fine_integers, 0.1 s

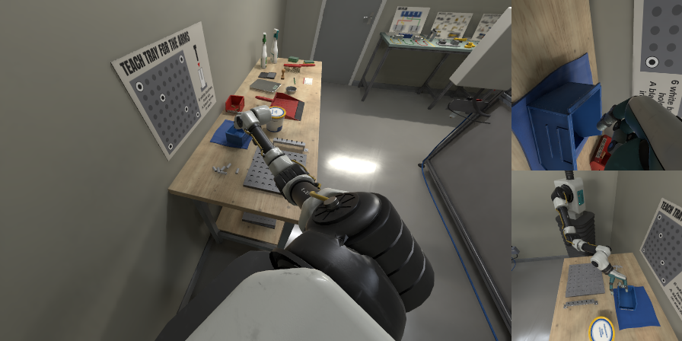R 631 -519 1002, 41 -59 -70, 77 63 -8, 50, tips 15 3 124, 15 91 126, 6 44 74, -10 40 67, -21 39 59. Base. Head -43 50. Camera 50 -58 1542, 47 -43 -77, -68 -74 0
63099,-51907,100232,9985,21936,-5167,4952,1516,284,12423,1495,9110,12632,622,4361,7441,-968,3990,6656,-2123,3872,5949,0,0,0,-7440,8747

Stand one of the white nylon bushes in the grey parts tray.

61329,-48366,100553,9240,22814,-4381,3866,1516,1283,11023,1495,8410,11532,625,4359,7430,-972,4047,6637,-2133,3905,5915,-1,4,1,-7431,8742
